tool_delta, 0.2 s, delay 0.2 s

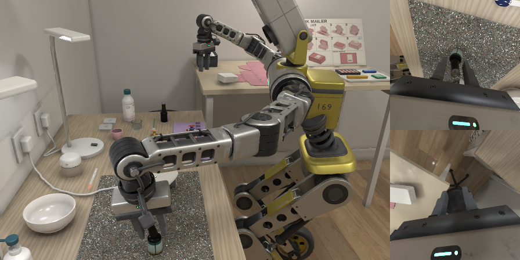R 42 396 1559, 0 100 0, -62 0 -78, 35. L -91 499 571, 13 97 21, -99 14 -6, 37. Base. Camera 1314, 0 42 91, 100 0 0

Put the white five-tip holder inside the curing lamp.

R500500500500500500500 L500500489499502500494
